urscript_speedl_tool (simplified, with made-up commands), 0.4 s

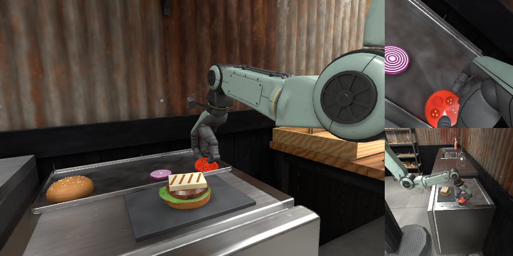R 33 213 629, 7 98 -17, -40 18 90, 30, tips 22 22 131, 22 90 131, 8 52 90, -13 49 80. Camera 240, -1 16 99, 100 4 0

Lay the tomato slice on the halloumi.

speedl(in_tool([-0.003, -0.013, -0.022, 0.24, 0.00, 0.00]), a=5)
rq_move(205)
set_thumb([0.001, 0.005, 0.001])
set_index([0.001, -0.006, 0.002])
set_middle([0.000, 0.000, 0.000])
set_ring([0.000, 0.000, 0.000])
